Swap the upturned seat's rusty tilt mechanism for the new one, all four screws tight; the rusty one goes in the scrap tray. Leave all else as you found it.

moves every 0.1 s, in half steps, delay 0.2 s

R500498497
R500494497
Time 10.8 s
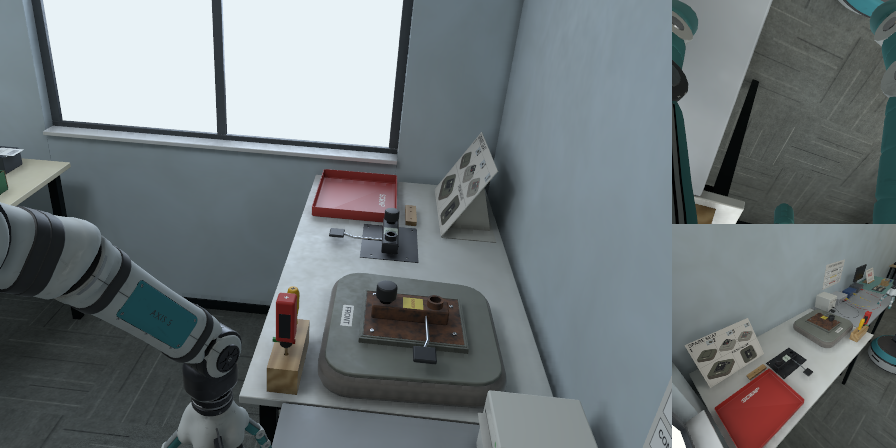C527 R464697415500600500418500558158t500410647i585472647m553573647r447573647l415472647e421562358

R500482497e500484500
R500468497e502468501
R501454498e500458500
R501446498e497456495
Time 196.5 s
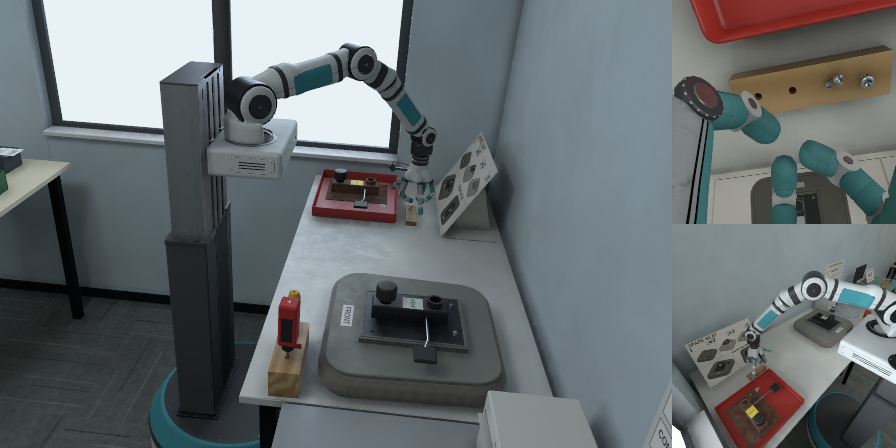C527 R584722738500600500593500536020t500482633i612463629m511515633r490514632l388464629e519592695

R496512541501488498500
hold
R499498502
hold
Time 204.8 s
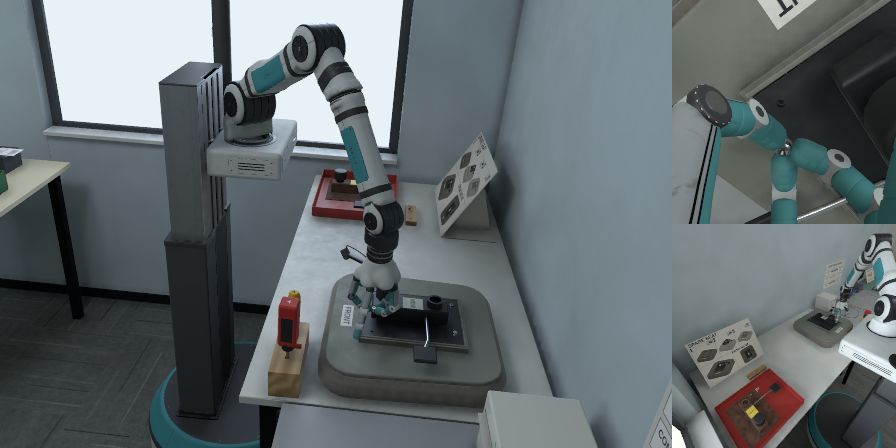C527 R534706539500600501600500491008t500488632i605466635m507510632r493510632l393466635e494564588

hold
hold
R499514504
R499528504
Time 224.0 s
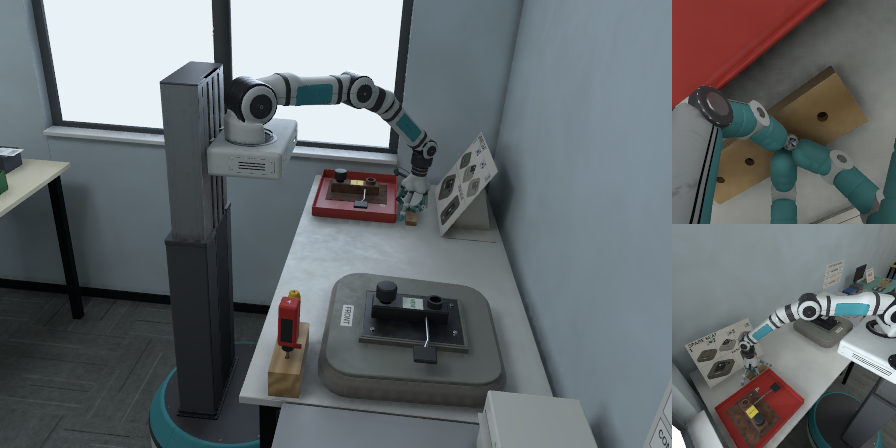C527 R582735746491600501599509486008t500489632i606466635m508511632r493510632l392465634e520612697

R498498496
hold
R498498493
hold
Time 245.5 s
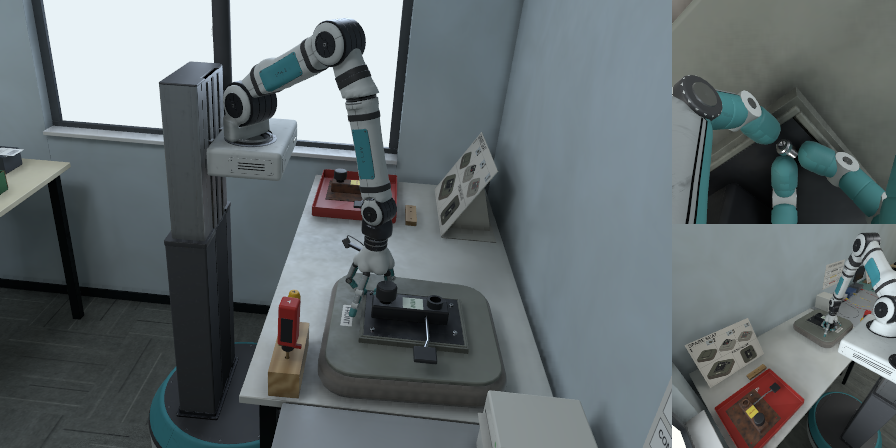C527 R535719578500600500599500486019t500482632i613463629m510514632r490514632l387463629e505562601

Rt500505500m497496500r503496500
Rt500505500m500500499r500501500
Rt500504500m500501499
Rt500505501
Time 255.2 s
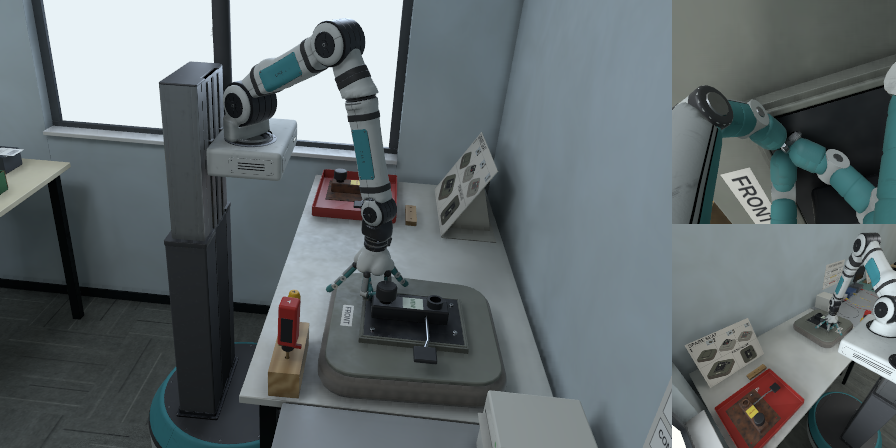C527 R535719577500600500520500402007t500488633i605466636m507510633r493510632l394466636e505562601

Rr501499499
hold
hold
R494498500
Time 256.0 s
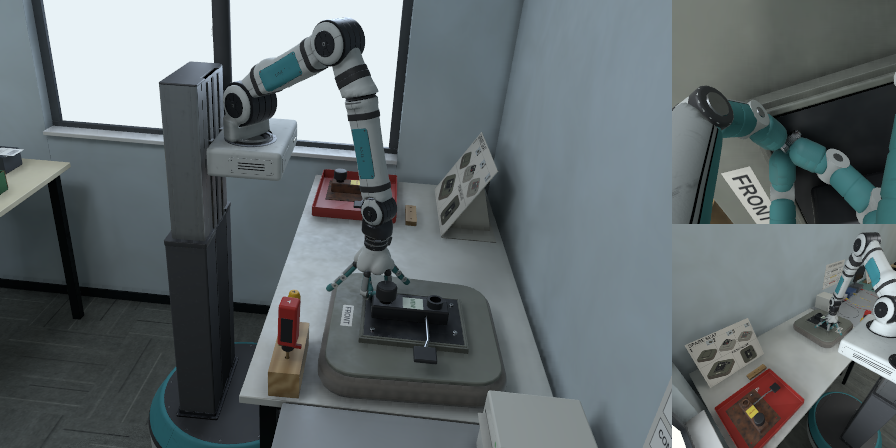C527 R535718577500600500520500402007t500489633i609465633m507509633r492509632l395466636e504561601

hold
R500502500
R503500500
R504500501
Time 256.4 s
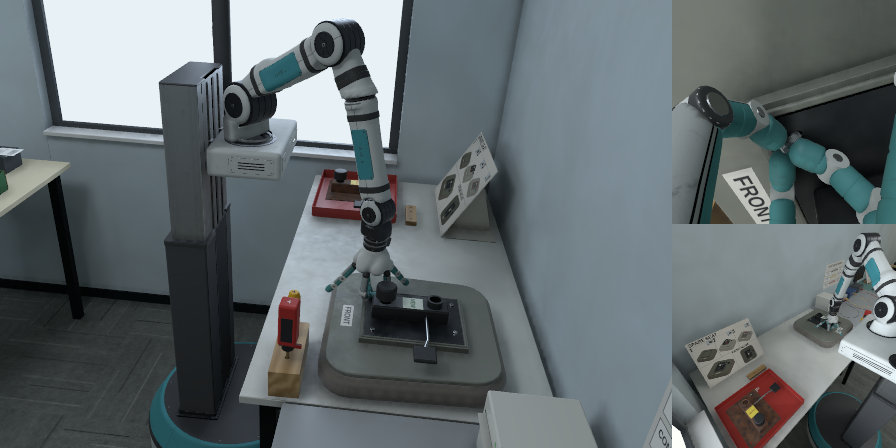C527 R535719577500600500520500402007t500489633i609465633m507509633r492509632l395466636e505562601

R503498503
hold
R502496501
R503496500
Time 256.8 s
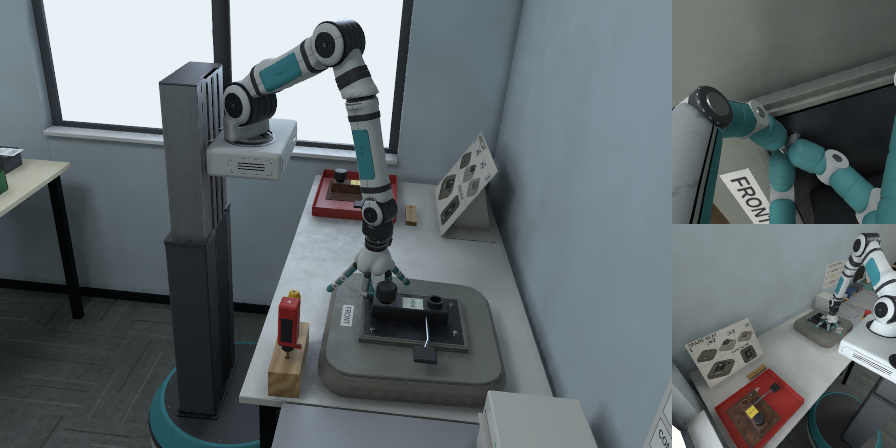C527 R536719577500600500520500402007t500489633i609465633m506510633r492509632l395466636e505562601

R503496500
hold
hold
hold
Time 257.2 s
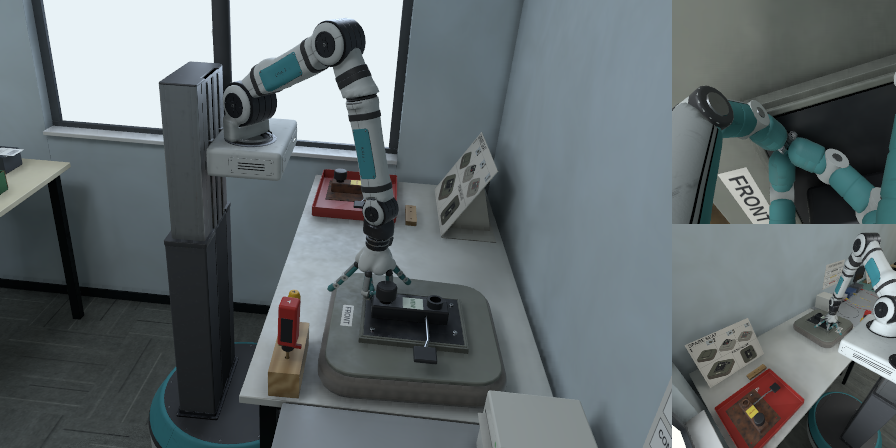C527 R536718577500600500520500402007t500489633i609465633m506509633r491510633l395466636e505562601

R496500499
R493500496
R493502496
R496504499
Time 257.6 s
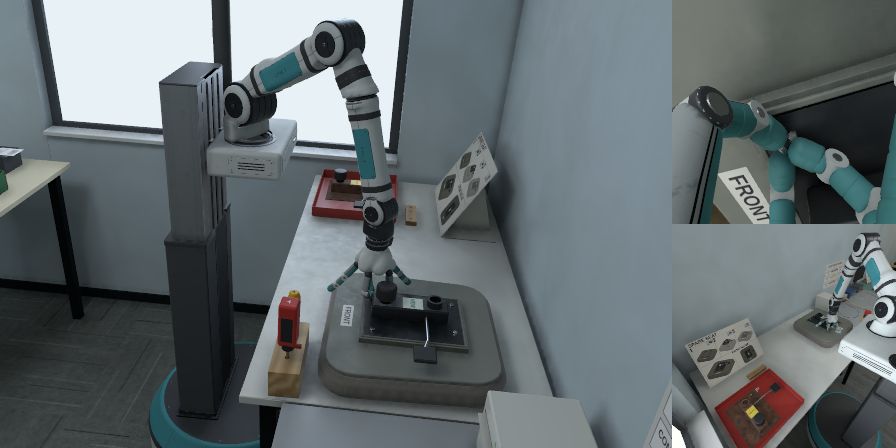C527 R536718577500600500521500402007t500489633i609465633m507509633r491510633l395466636e505562601

R497504500
hold
hold
R500502500
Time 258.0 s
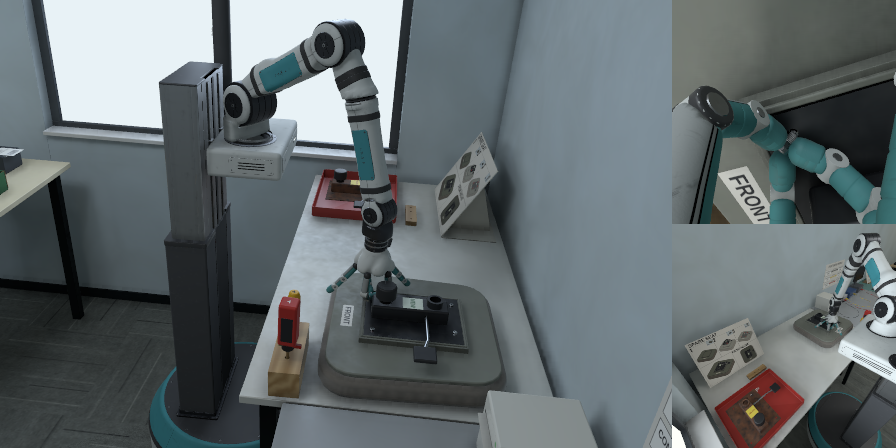C527 R535719576500600500520500402007t500489633i609465633m507509633r492509632l395466636e505562600

R503500500
hold
R503500500
hold
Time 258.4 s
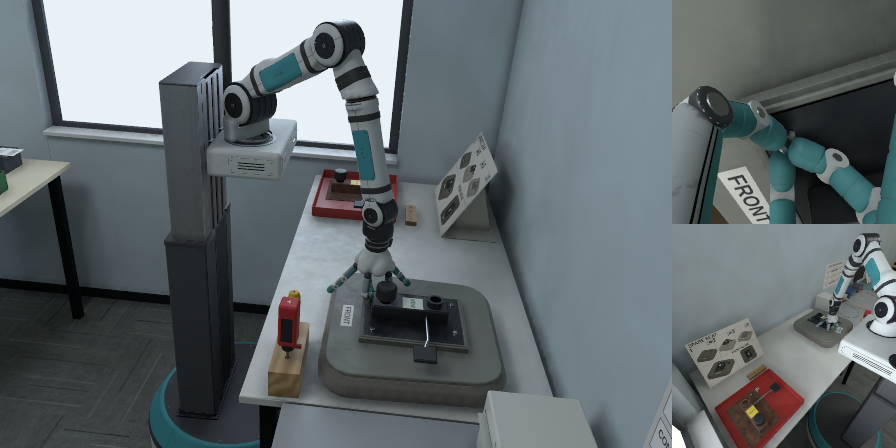C527 R536719576500600500520500402007t500489633i609465633m506509633r492509632l395466636e505562600

R503498500
hold
Rm499500499r503499498
hold
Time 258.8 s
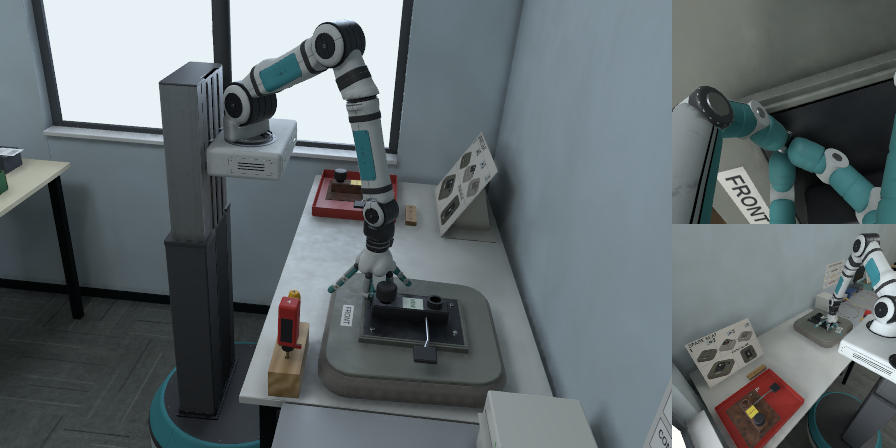C527 R537719576500600500520500402007t500489633i609465633m507508633r492510633l395466636e505562601

hold
hold
R500500503
R502498504
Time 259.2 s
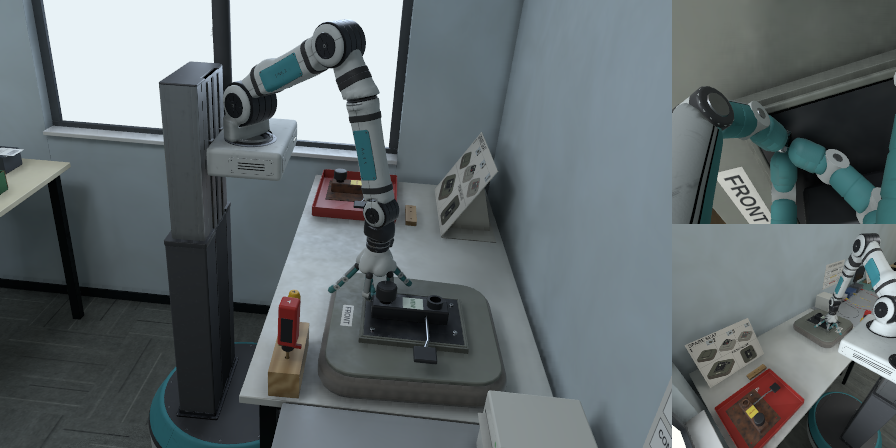C527 R537719576500600500520500402006t500489632i609465633m507509633r493510632l395466636e505562601

R502498504r501499500
hold
Rr501498499
Rm499499499
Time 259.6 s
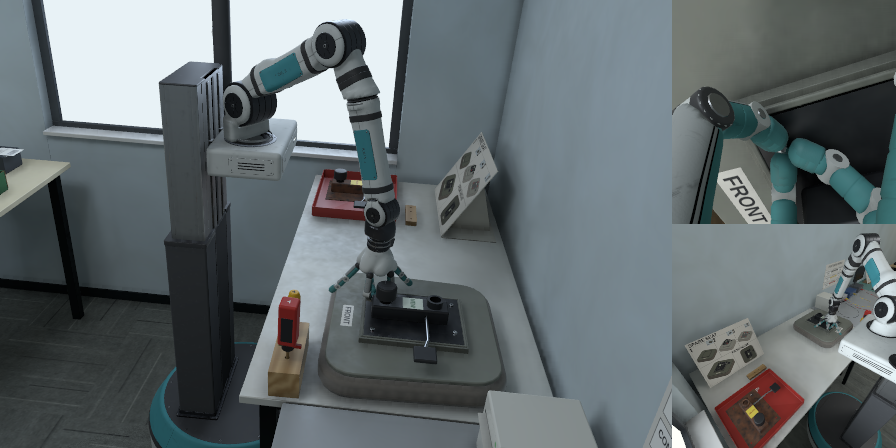C527 R537719576500600500520500402007t500490632i609465633m506509633r492510632l395466636e505562601

hold
hold
R499500504
R500500506
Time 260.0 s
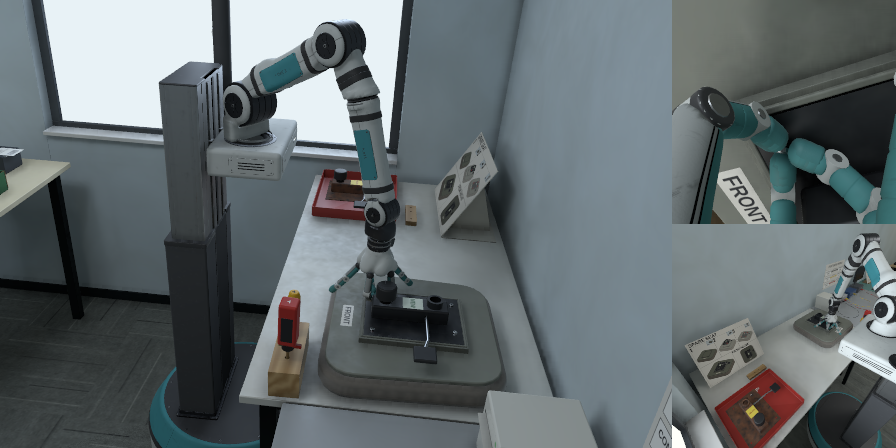C527 R537719576500600500520500402007t500490632i609465633m506509632r492510632l395466636e505562601

hold
R499498507
Rr503498499
hold
hold
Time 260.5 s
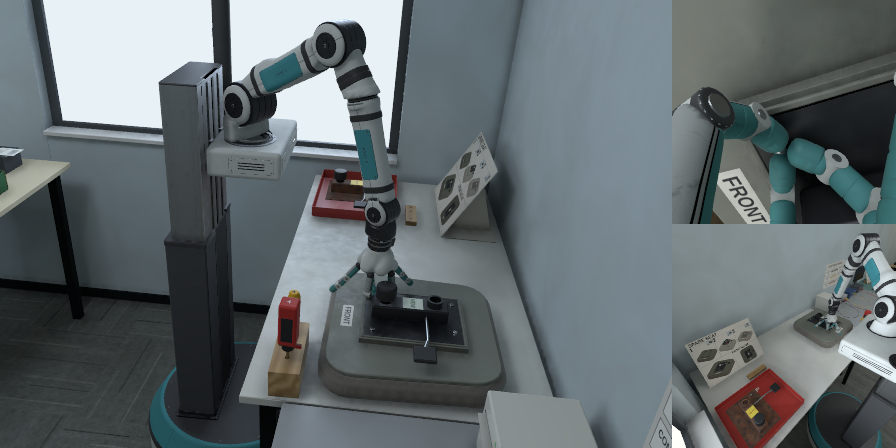C527 R538718577500600500520500402007t500490632i609465633m506509632r491511633l395466636e505562601

hold
hold
hold
hold
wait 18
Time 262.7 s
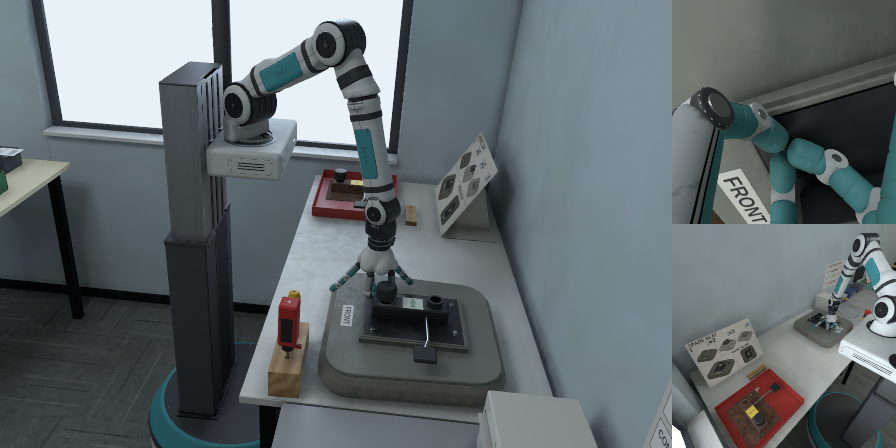C527 R538718577500600500520500402007t500490632i609465633m506508632r491511633l395466636e505562601

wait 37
R497498503
hold
R497498503
Rr502498499
R499498502
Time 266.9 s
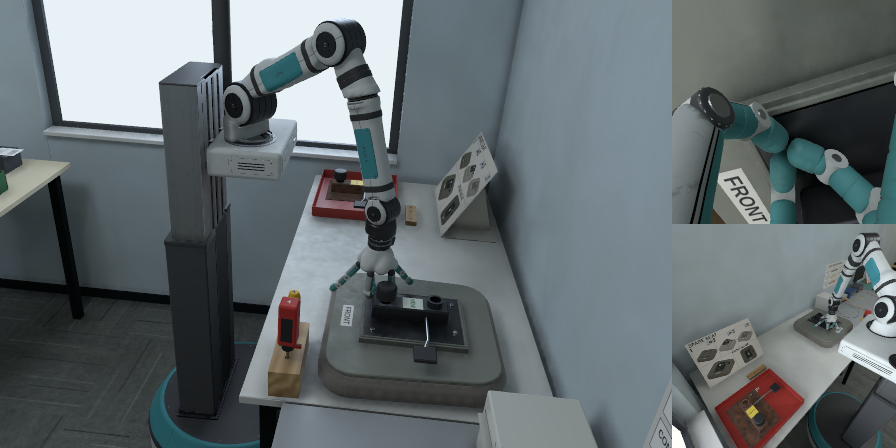C527 R538718577500600500520500402007t500490632i609465633m506508632r491511633l395466636e505562602

hold
hold
Rl496499497
Rt500498500i501500499m501501500r501500499
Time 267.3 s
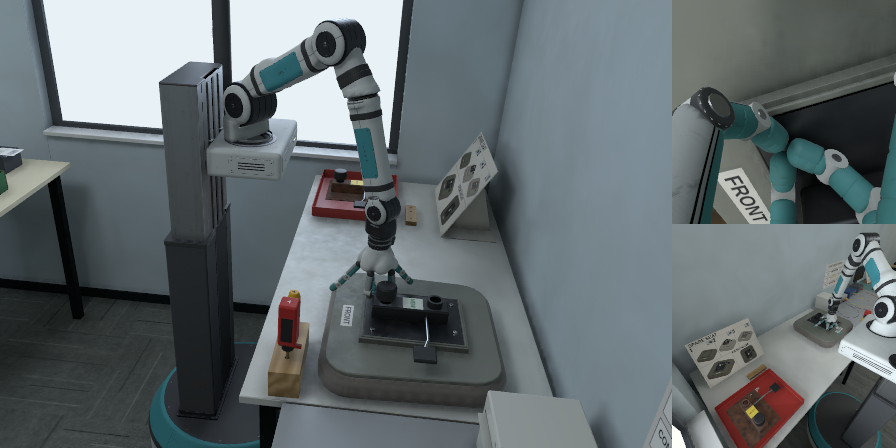C527 R538718577500600500520500402006t500490632i609465633m506508632r492510633l395466636e505562602

Rt500495501i503499497m503504501r499502500
Rt500493501i504499496m504506501r498504500l496499497
Rt500494500i504499496l496499496
Rm502503500r498503500l496499496
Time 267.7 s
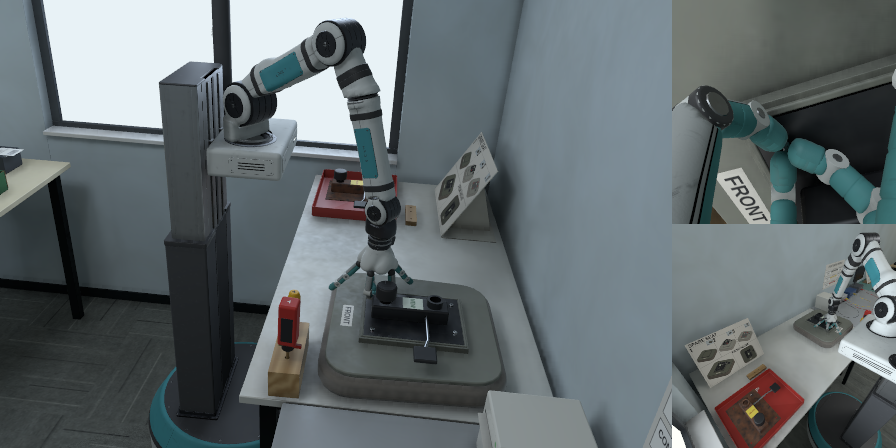C527 R538718577500600500520500402008t500488632i608465633m507509632r492511632l392465634e505562602

Ri502499498l497499497
hold
hold
Ri504499496
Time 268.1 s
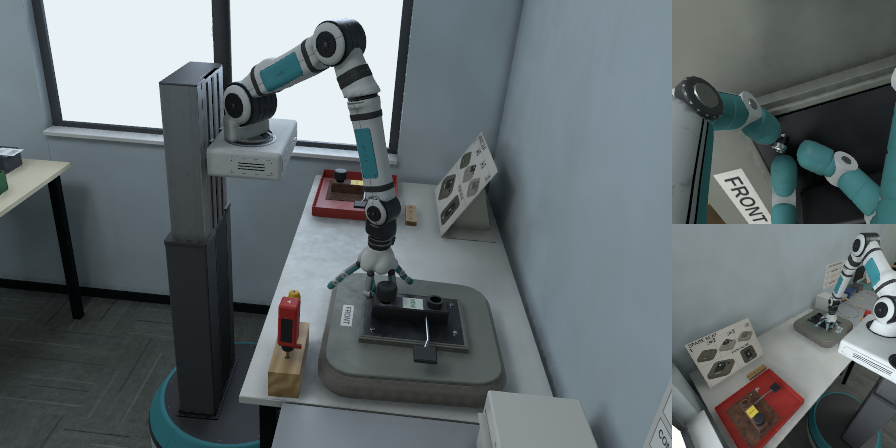C527 R538718577500600500521500402019t500482632i608465633m510514632r489515633l388464630e505562602

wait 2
R493500499
R490502497
R491506498
R496508499
hold
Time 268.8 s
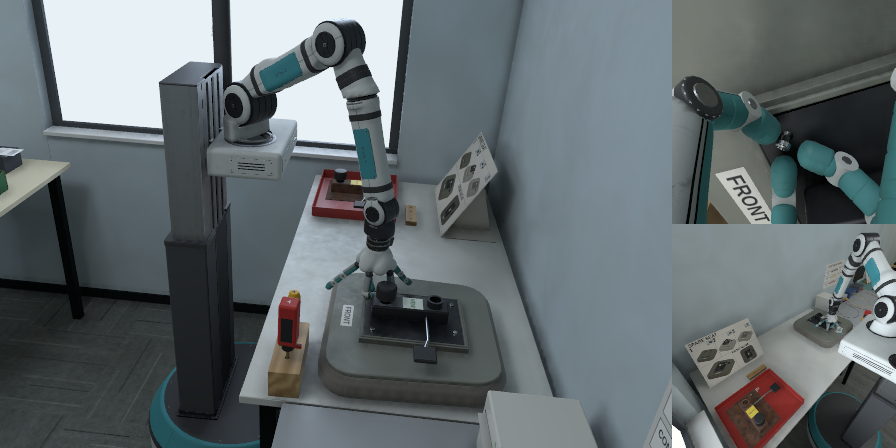C527 R536718577500600500521500402020t500482632i609465633m510514632r489515633l387464629e505562601

Rt500500501
hold
Rr500500501
Rm501501501
hold
Rt500501501i504498496m500499501r501499501
Rt500504500m497496500r503496500
hold
Rt500505500m497496500r503496500
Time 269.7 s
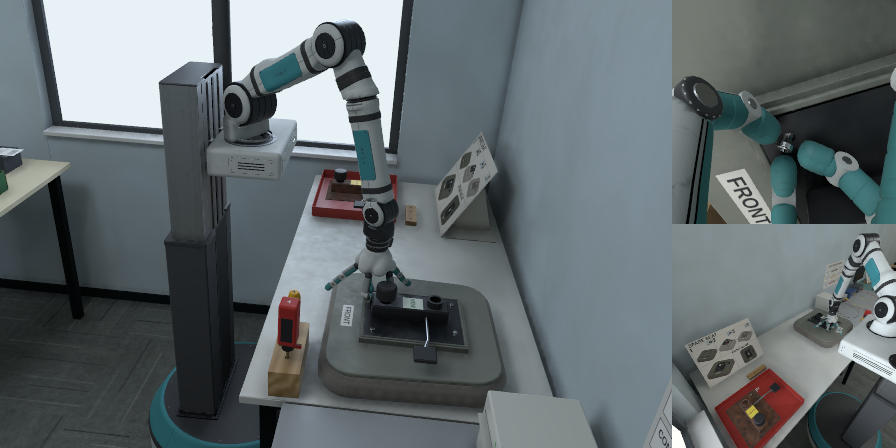C527 R536719577500600501521501402019t500482632i609465633m510514632r490514632l387464629e505562601

Rt500504501m497497501r503497501
Rt500504501m497497501r502497501
Rt500499500m500501500r500501500
Rt500500499i502500498m500500499r501500499l502500502
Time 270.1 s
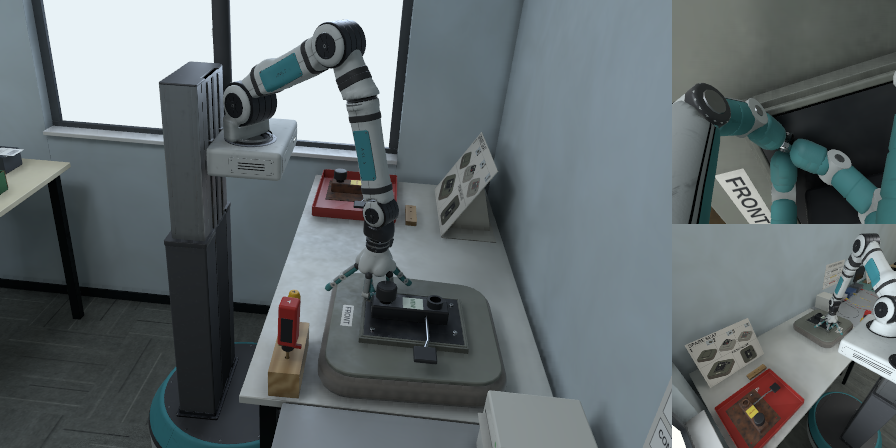C527 R536719577500600500520500402008t500488632i610464632m507509632r493510632l387464629e505562601

Ri500500499l504501504
Rl505501504
Ri501500499l502501502
hold
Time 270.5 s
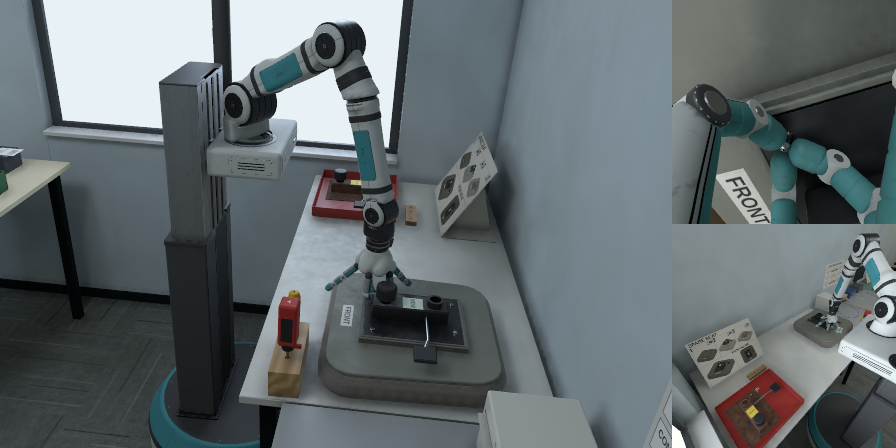C527 R536719577500600500520500402007t500488632i609465633m507509632r493510632l389464630e505562601

Ri502499498r500499500l502501501
Rl501500500
R497500503l501500500
R497498503l501500501
R500498503
R503498503l502501502
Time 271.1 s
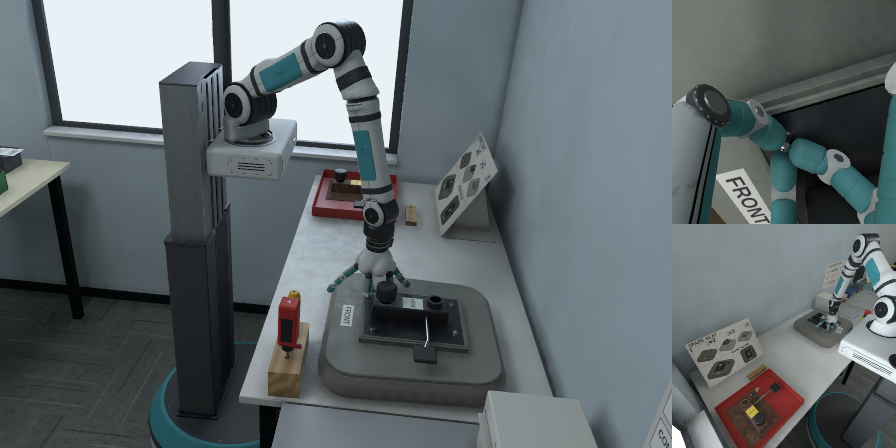C527 R536719577500600500520500402008t500488632i605466636m507509632r493510632l393465633e505562601

R505498504
R505498504r502500499
hold
hold
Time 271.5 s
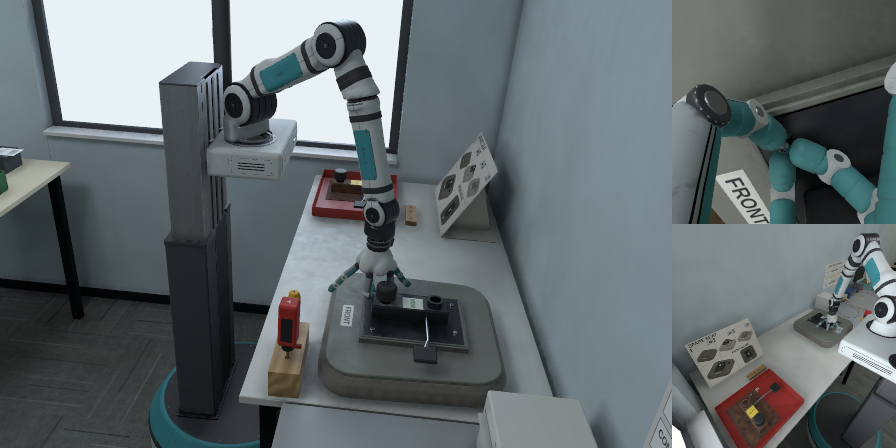C527 R537719577500600500520500402008t500488632i605466636m507509632r492509632l394466635e505562601

hold
R497500500
Rr500499500
hold
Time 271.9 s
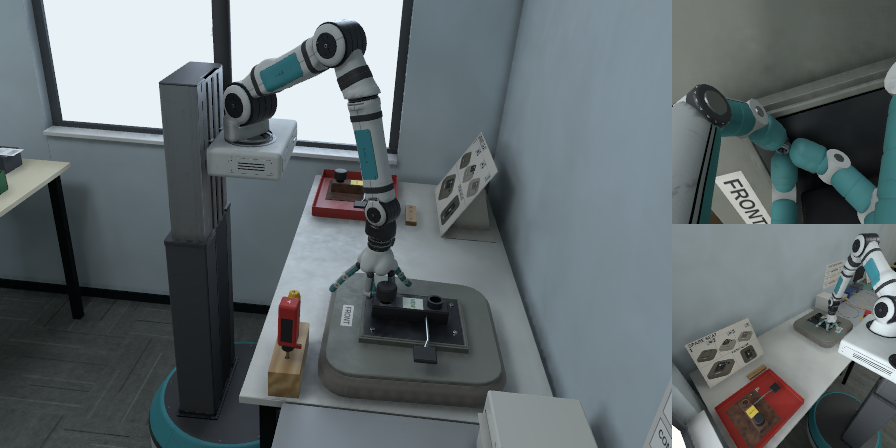C527 R537719577500600500520500402008t500488632i605466636m507509632r493510632l394466635e506562601

hold
hold
R500498503
hold
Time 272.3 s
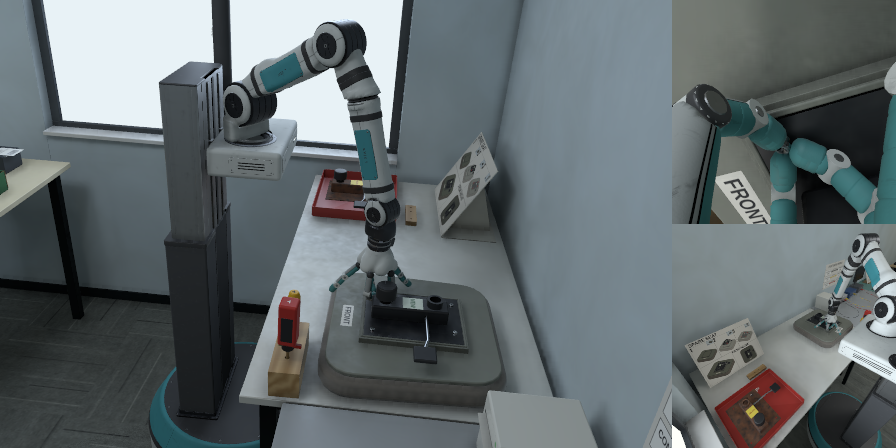C527 R537719577500600500520500402008t500488632i605466636m507509632r493510632l394466635e506562601

R500500503
R499500502
hold
hold
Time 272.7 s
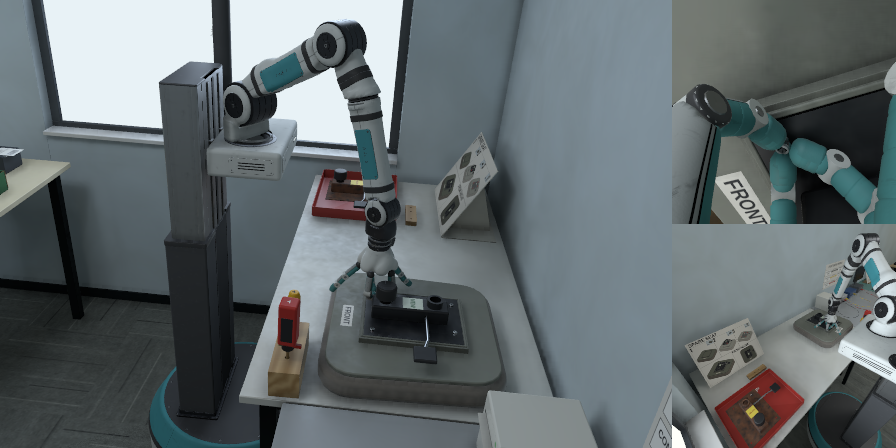C527 R538719577500600500520500402008t500488632i605466636m507509632r492510632l394466635e506562601

hold
R500500500
hold
hold
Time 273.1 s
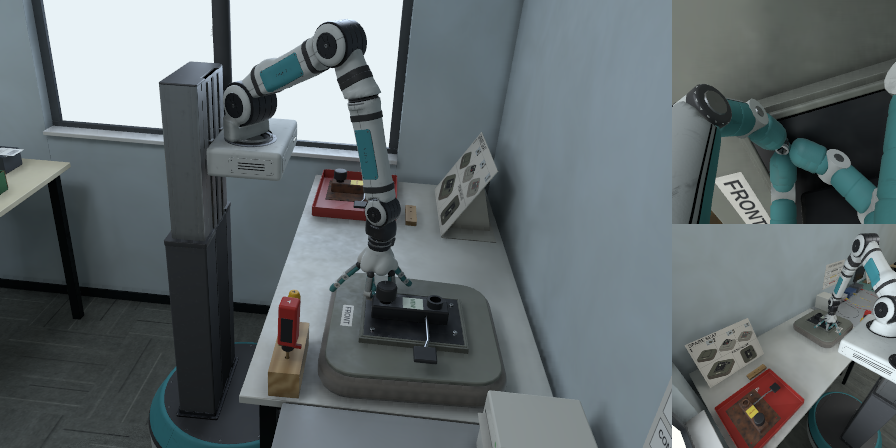C527 R538719578500600500520500402008t500488632i605466636m507509632r492510632l394466635e506562601

hold
Ri502499499r501500500
Ri501500500r500499500
Rt500499500m500501500r500501500
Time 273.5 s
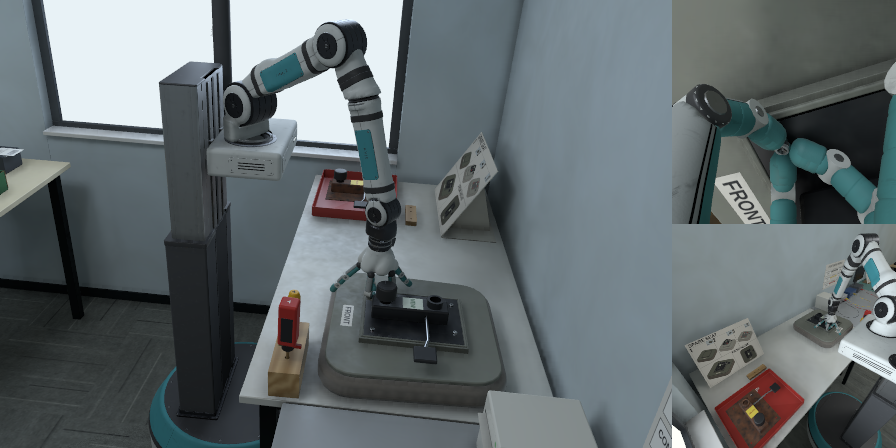C527 R538719577500600500520500402008t500488632i605466636m507509632r492510632l394466635e506562601

Rm501501500r499501500
Rt500498500m501502500
Rt500498500m501502500r499501500
Rt500496500m503503500r497504500
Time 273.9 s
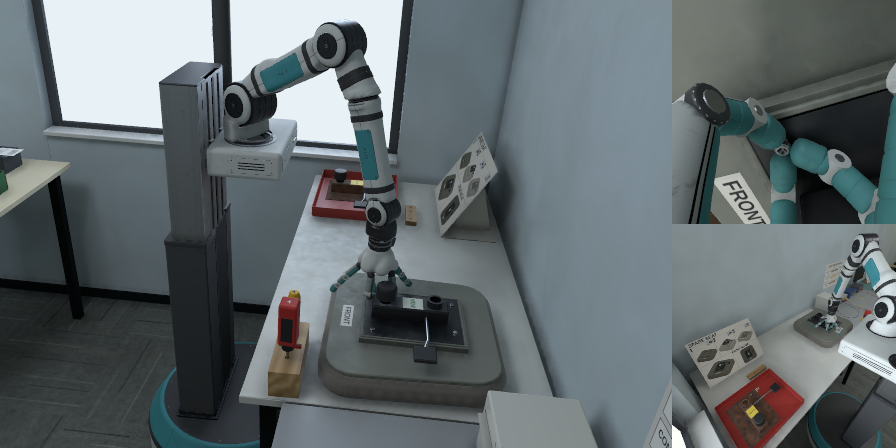C527 R538719577500600500520500402010t500487632i605466636m508510632r492511632l394466635e506562601

Rm502503500r498503500
Rt500497500
Rt500498500
Rt500498501
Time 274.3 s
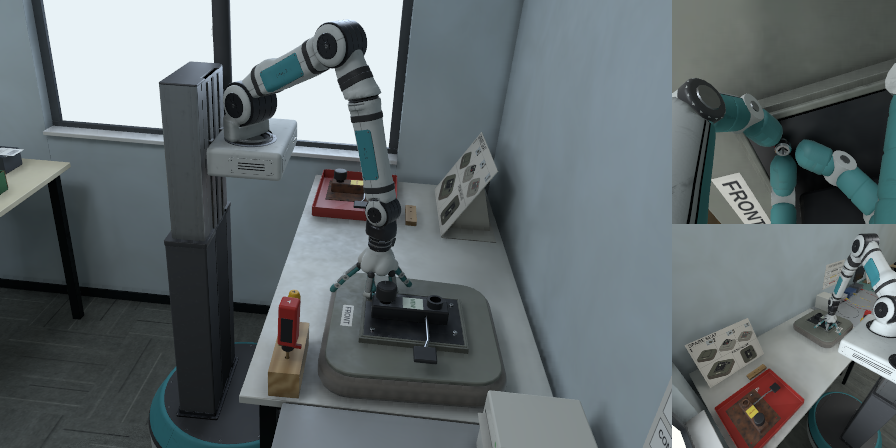C527 R538719577500600500520500402017t500484632i604466637m510513632r490513632l394466635e506563601

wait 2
R499494502
R499488502
R499482502i503499498l498499499
R497476500i505498495l496499497
R497454500i505498495l495498496
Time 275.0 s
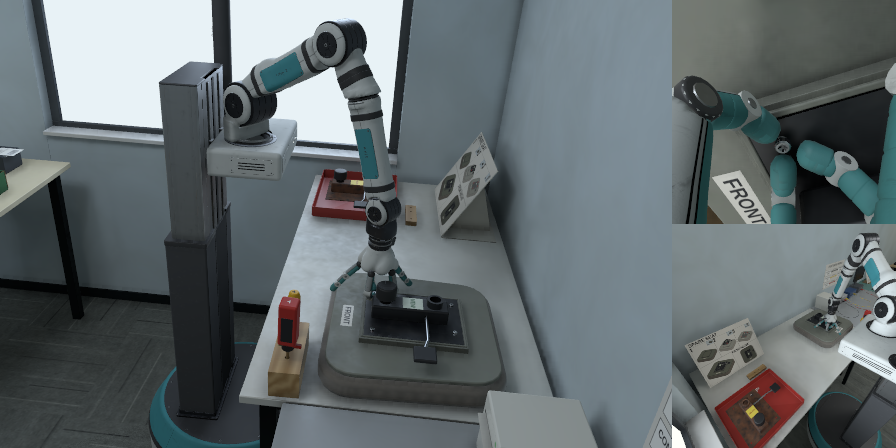C527 R538718577500600500520500402019t500482633i604466637m510514632r490514632l394466635e505562602

R498432499i506498495r500501500l496499496
R499418502l497499497
R499420502i503499497l498499498
R499450502l498499498
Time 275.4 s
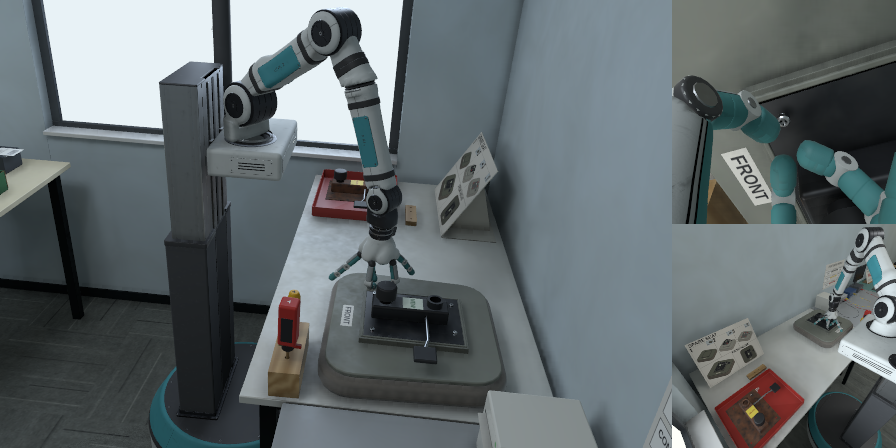C527 R538709577500600500521500402019t500482633i610464632m510514632r490514632l389464631e501555605

Rl496499496
Rl498499498
Rl497499497
R497498500m501501501r500500501
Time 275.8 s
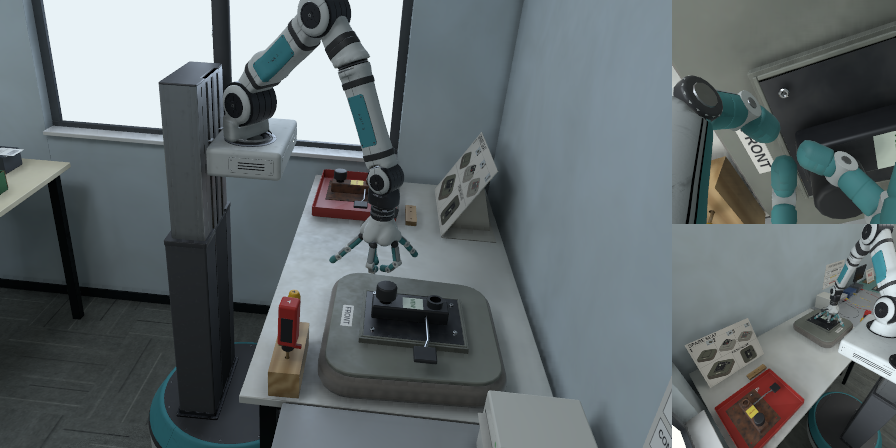C527 R538698578500600500521500402019t500482633i612463629m510514632r490514632l389464631e496548609

Rt500492506i497501503m505508507r495507507l501501501
Rt500474514i488504510m518525516r482525516l510504508
Rt500449516i479507515m533545516r467545516l520506513
Rt500445508i477508514m534547507r466546507l522507512
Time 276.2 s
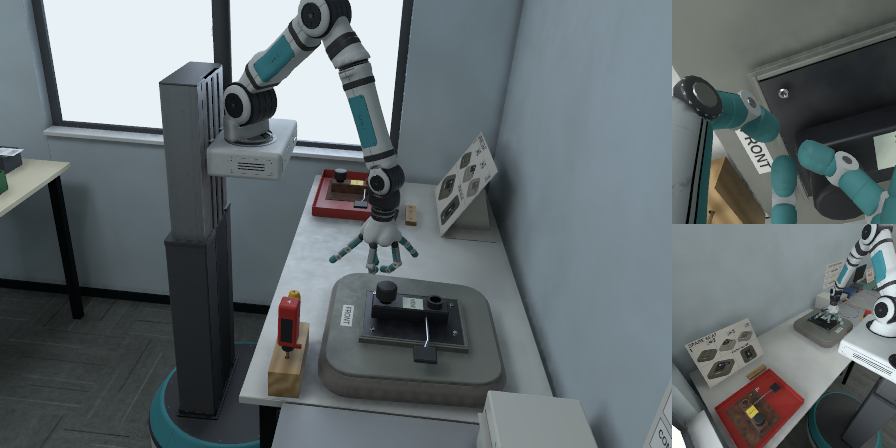C527 R538698578500600500521500402023t500480634i612463629m511515634r489516634l389464631e496548609

Rt500456499i483506509m526535498r474535498
Rt500476496i491503504m514519496r486519496l507502502
hold
Rr498503499
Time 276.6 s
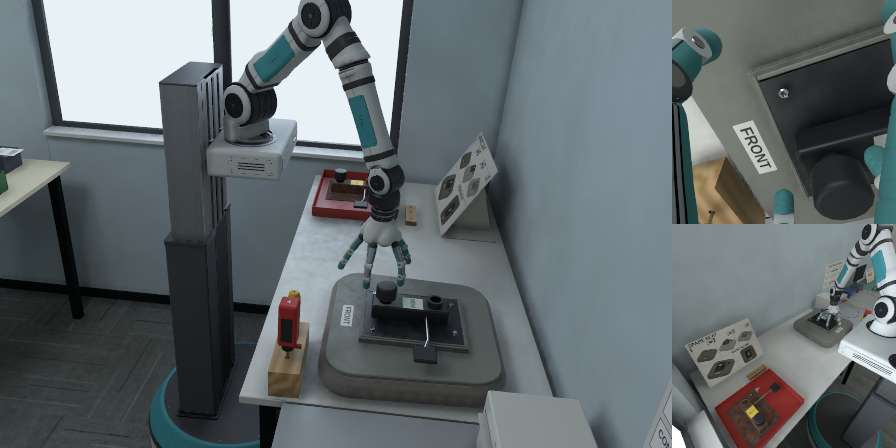C527 R538698578500600500520500402143t500421649i589471645m547564649r453564649l413472647e496548609

Ri499500500
R494482495500492500500t500512500i496501500m498497500r502497500l504501500
R486460486500478500500t500514500i493502500m496494500r504494500l507503500
R471444470500458500500i491503500m494492500r506492500l509503500
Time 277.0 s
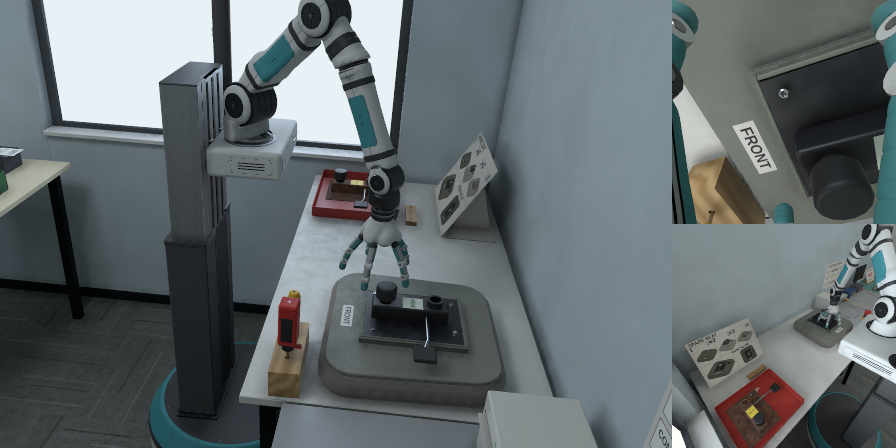C527 R538698578500600500520500402158t500410646i586472646m553573647r447572647l414472647e496548609

R455442451500438500500t500506500i490503500m494492500r506492500l510503500
R447448439500428500500t500504500i490503500m494492499r506492499l510503499
R445460438500426500500t500504500i489503500m494492499r506492499l510503499
R447470442500424500500t500504500i489504500m494492500r506492500l510503500
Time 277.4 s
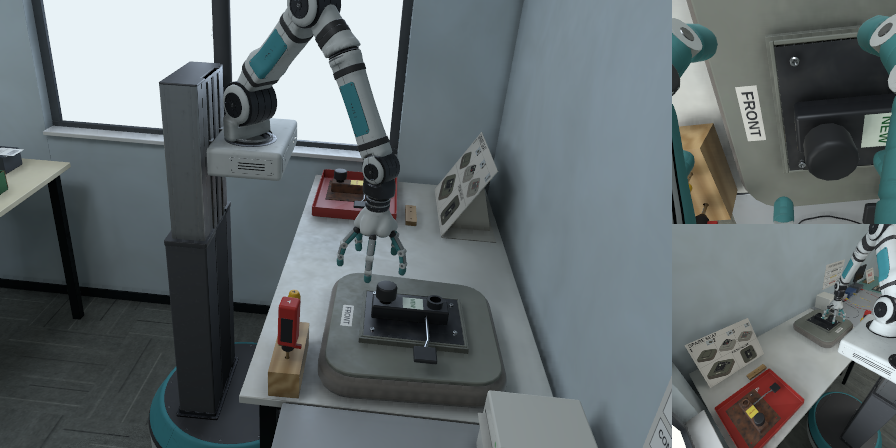C527 R532688571500600500548500412140t500425647i575475647m547564647r453564647l425475647e488542610

R450476444499424502500t500505500i489504500m494492500r506492500l510503500
R453478447497424500500t500506500i489504500m494491500r507491500l511504500
R453480447498424499500t500507500i489504500m493491500r507491500l511504500
R452482449500424500500t500508500i489504500m493491500r507491500l511504500
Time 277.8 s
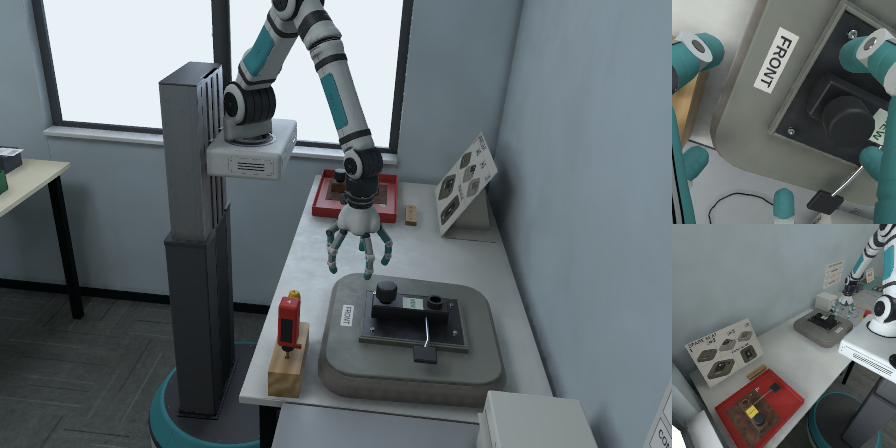C527 R521681558500600501587500451120t500430647i562480647m539554647r461554647l437479647e480539607

R452484449499424502500t500508500i489503500m493491500r507491500l511504500
R453486450499424502500t500508500i489503500m493490500r507490500l511504500
R453488450500424500500t500508500i495501500m494491500r506491500l510503500
R453488447500424500500t500509500i495502500m497496500r503496500l505501500
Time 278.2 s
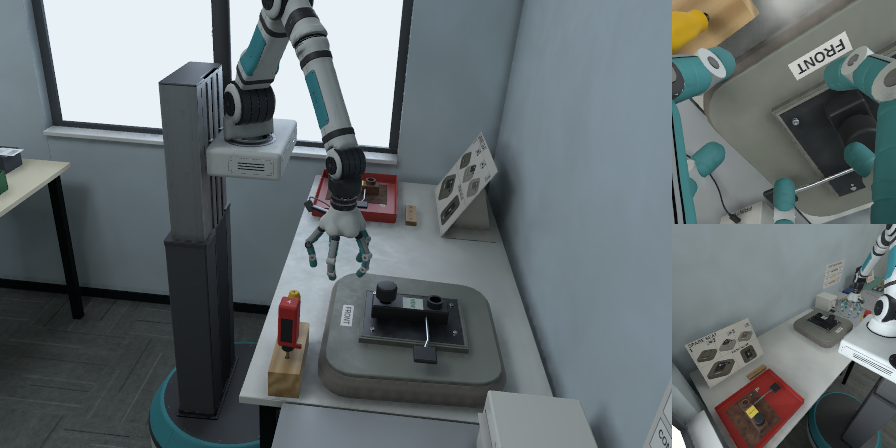C527 R511677547501600501600499506096t500440647i549484647m531544647r469543647l450484647e474539604

R450488444500424500500t500510500i496502500m497496500r502497500l503501500
R449490443497424500500i499500500m499499500r501499500
R446490441497426500500t500501499i496501499m497495499r503495499l505502499
R442492435500426500500t500501500i499500500m499499500r501499500l501500500
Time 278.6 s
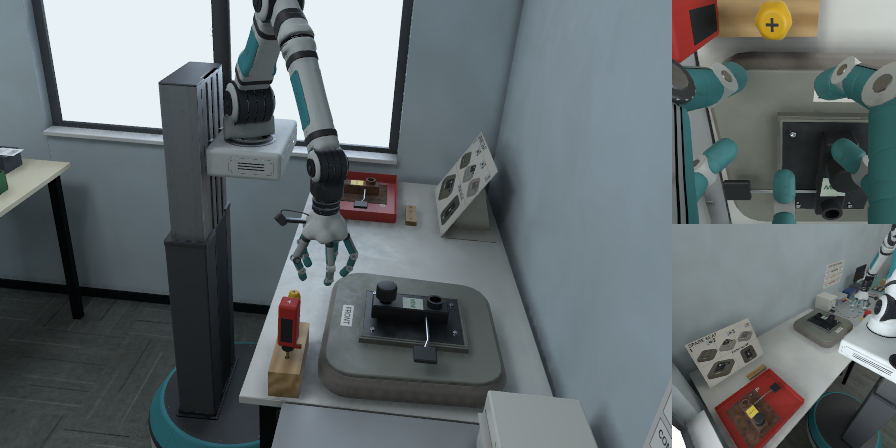C527 R501675535501600501581499558076t500450647i542486647m526536647r474536647l458486647e470540599

R435494429500426500500t500504500
R441500434498436499500t500503500i498501500m499498500r501498500l502500500
R452506449497454500500t500501500i500501500m501501500r499501500l499500500
R471506470499474502500t500501500m501500500r499500500
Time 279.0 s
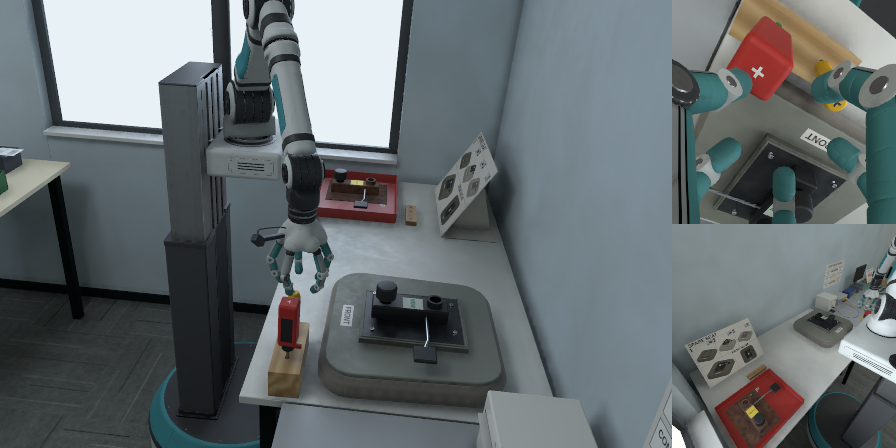C527 R489674521500600501539499592070t500454647i540487646m524534647r476534647l460487646e465544592

R488502490t500502500i501500500m501501500r499501500
hold
hold
hold
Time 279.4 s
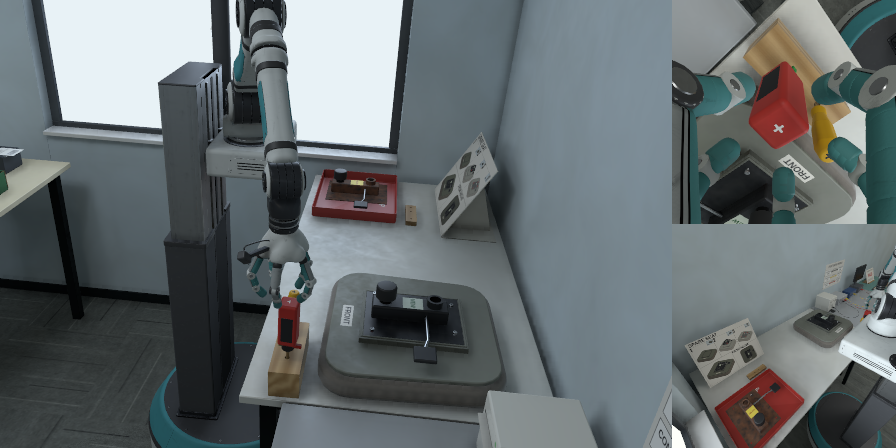C527 R482675513500600501517499599069t500457646i540487646m525534647r475534647l460487646e462547588

hold
R511518512498498499500
R519542521
R517564520
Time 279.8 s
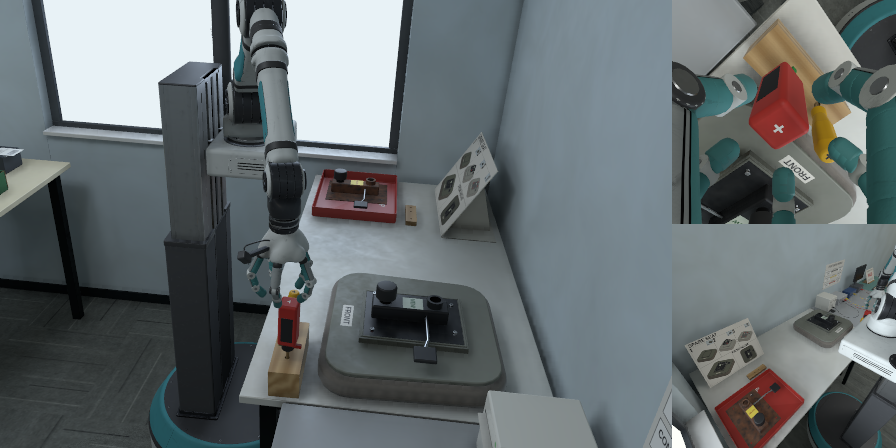C527 R482675513500600501517499599068t500458646i540487646m525534647r475534647l460487646e462547588

R509576511
R503586505
R500584503
R499572502
